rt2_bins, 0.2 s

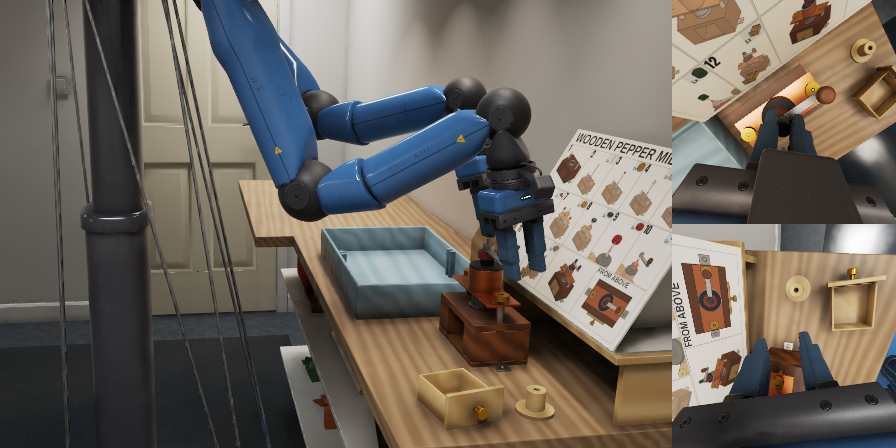R 500 -453 207, 21 -5 -98, -95 -24 -19, 34. L 528 -262 221, 21 -21 -95, -71 -71 0, 17. Base. Camera 44 -1396 505, 18 96 -23, 98 -18 2

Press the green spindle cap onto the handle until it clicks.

0 128 128 128 128 128 128 162 128 128 124 128 128 128 254 128 128 128
